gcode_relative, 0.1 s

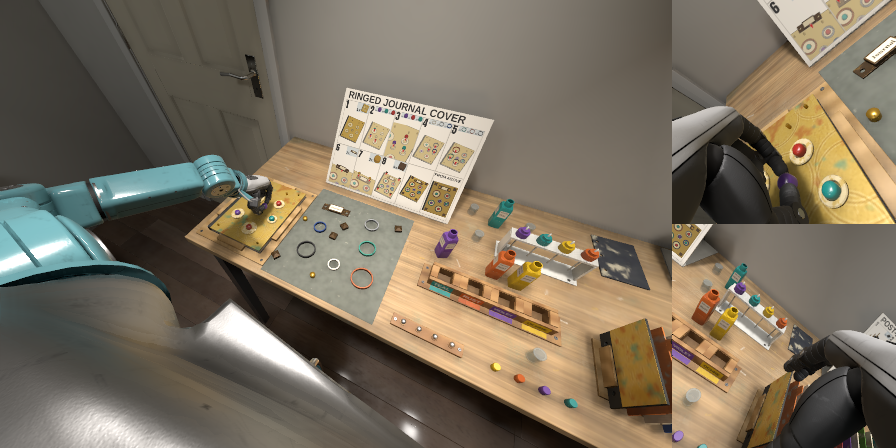R 400 -304 229, 0 0 -100, 100 0 0, 96, tips 15 -12 123, 21 106 124, 4 106 125. L 418 498 55, 0 0 -100, -96 -28 0, 4, tips 18 -33 106, 18 -59 108, 7 -45 63. Base. Head 34 51. Camera 117 43 598, 52 35 -78, 56 -83 0

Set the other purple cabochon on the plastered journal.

T2 G91 G1 X-1.8 Y6.5 Z-4.9 A0.0 B0.0 C-0.5 S0.0
T2 M100 (thumb) 0.4 -1.0 -0.5
T2 M100 (index) 0.4 1.1 -0.5
